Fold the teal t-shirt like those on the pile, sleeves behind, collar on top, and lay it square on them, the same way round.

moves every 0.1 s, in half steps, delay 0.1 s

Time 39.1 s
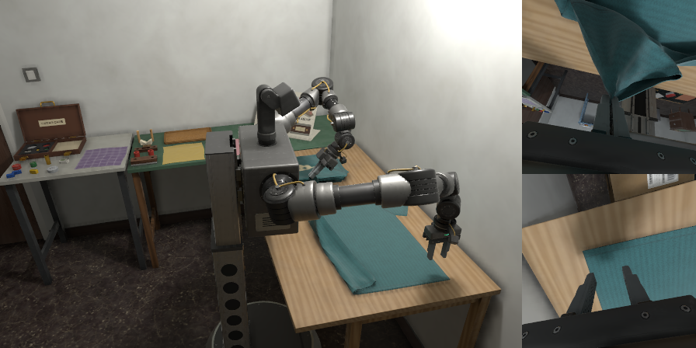C528 R648737524500600500402500480042e605642487 L547713631435574486521500402002e564636694

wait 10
L510506502
L521512502
L529518504499500502500
L533520505
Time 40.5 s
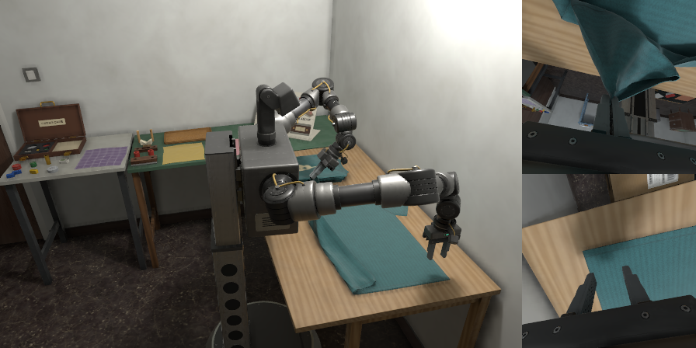C528 R648737524500600500402500480042e605642487 L548714631435574486521500402002e565637693

L536524507
L538528507
L541530506500500500500
L543532507
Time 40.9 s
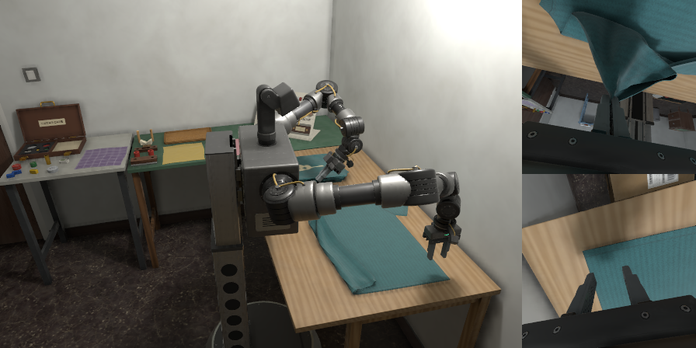C528 R648737524500600500402500480042e605642487 L556719632434574485521500402002e569639690

L544536508499500502500
L546538509
L544540508
L544542510502500501500e528514464
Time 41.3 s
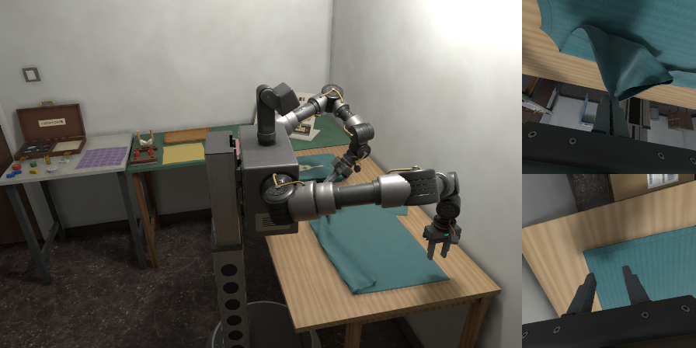C528 R648737524500600500402500480042e605642487 L565726634433573485521499402002e574643685

L542542509
L542542509500500500500
L538542507500500500500
L536542508
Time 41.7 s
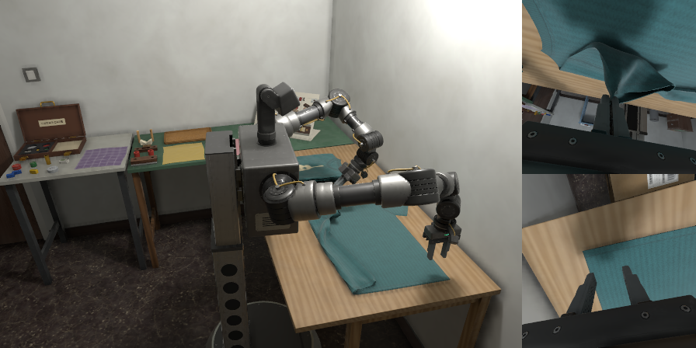C528 R648738524500600500402500480042e605642487 L575736636432572485521500402002e581648676

L531540509500500500500
L529538508499500502500
L527536507
L524534506
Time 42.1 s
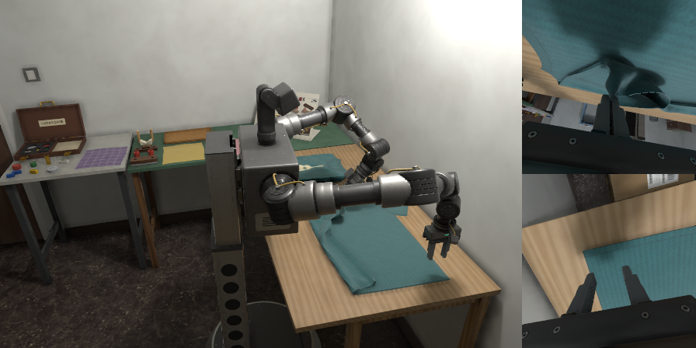C528 R648737524500600500402500480042e605642487 L581744638431571485521500402002e585654669

L520530504
L516524504
L510514502
hold
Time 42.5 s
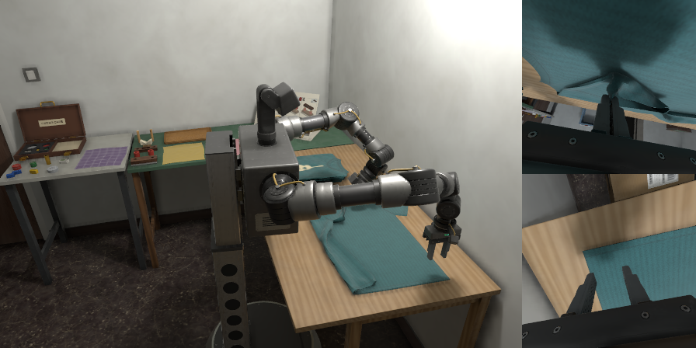C528 R648737524500600500402500480042e605642487 L585750639431571485521500402002e587658665

hold
hold
hold
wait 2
R474500500500500500492 L506508502
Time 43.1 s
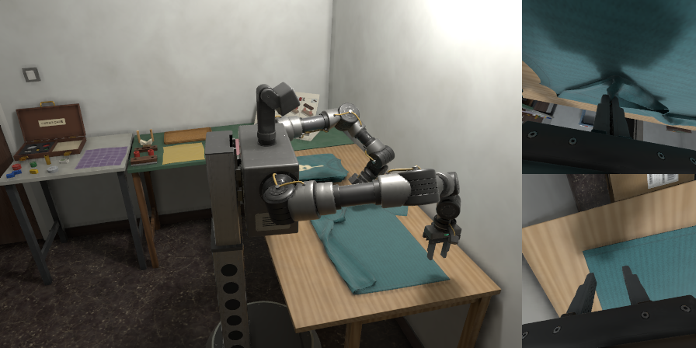C528 R648738524500600500402500480042e605642487 L585750639431571485521500402002e587658665

R446502499500500500484 L512516503
R427502498 L513520501
R419504496500500500486 L511518500500500500523
R412506498 L508516501
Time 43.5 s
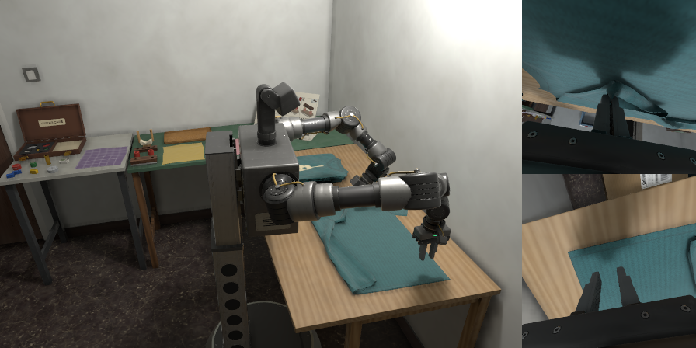C528 R637738524500600500402500480019e604641481 L587753639431571485521500402002e588660662

R408508498500500500484e488494462 L506510502500500500540
R406512497e490498467 L504506502500500500540
R406514497e493502475 L504500502500500500529
R410518497e496506483 L504496500
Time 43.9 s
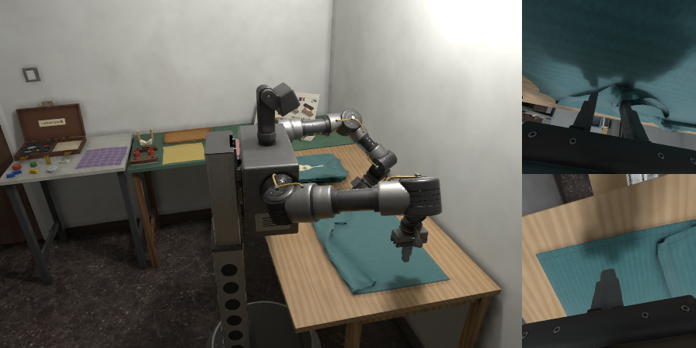C528 R616740523501600500402501480000e601641472 L589755640431571485521500402049e589662660

R414522498e499510487 L506494500
R421524497 L510492502502498494500
R427526498 L512488503507496490500
R437526500499498502500 L516484504509492484500
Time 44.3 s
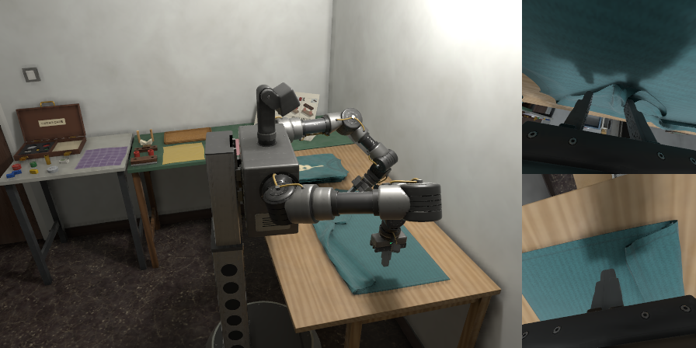C528 R602744523501600500402501480000e601643471 L590754640433572485522500402050e589661660

R445528501 L520480504508490482500
R457530499 L524478504509490478500
R463532500 L526476505509490478500
R472530499 L530474506512488477500
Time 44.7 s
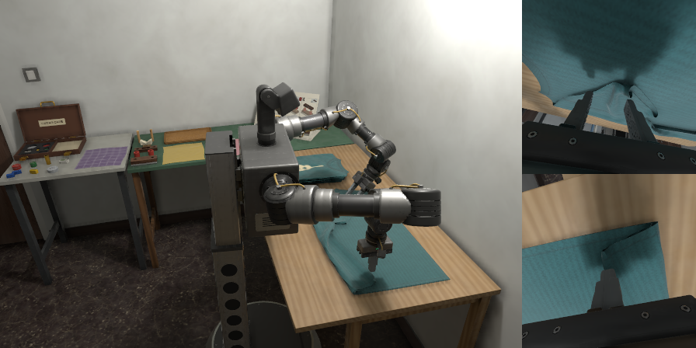C528 R591751522500600499402500479000e603650473 L595749641446583486529504404050e585654669

R478528500 L532472507513488475500
R487524501 L532472507513488475500
R489522500 L530472506510490476500
R494520500 L530474506509490478500
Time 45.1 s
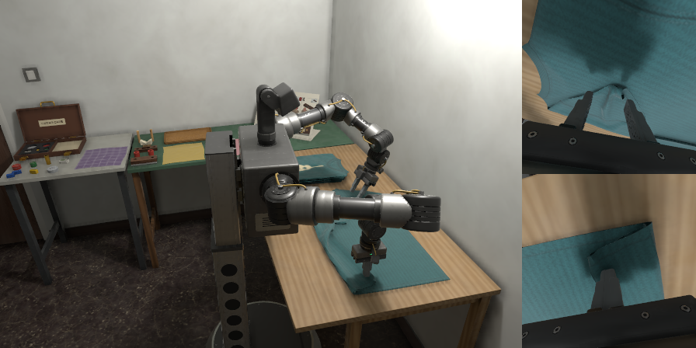C528 R587756522500600500402500479000e604655474 L602744642462592490538506408050e581648675

R498520499 L527476507510490481500
R500516500 L524480504509492484500
R500512500 L520484504505494487500
L512490503503496493500
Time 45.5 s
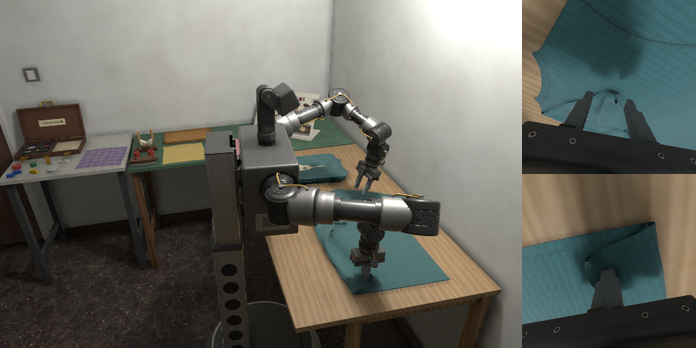C528 R587760522500600500402500479000e604658474 L607739643473596494544506411050e579644678

R500502500
hold
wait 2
R500500496
R501500492
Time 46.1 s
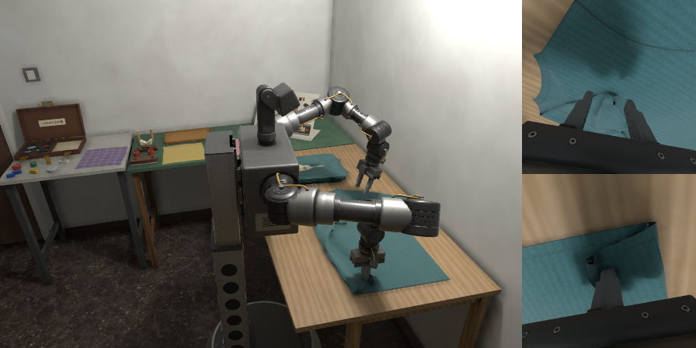C528 R587760522500600500402500479000e604658474 L607739644474597494545507411050e578643678

R501502487
R502502486
R502502486e495496485
R501500487e495494485
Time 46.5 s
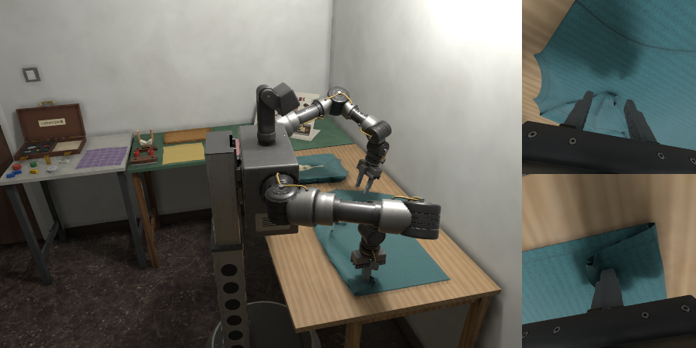C528 R587760520500600500402500479000e603658471 L607739644474596494545507411050e578643678

R501500492e497496492 Le502496496
R500502496500500500500e500498500
Re500500500
hold
